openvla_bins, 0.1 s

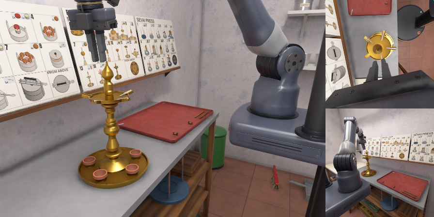R -174 -140 611, 4 89 45, 96 9 -27, 13. Base. Camera 427, 0 -95 -31

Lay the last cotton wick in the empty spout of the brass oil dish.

135 130 128 126 131 131 78 128 128 128
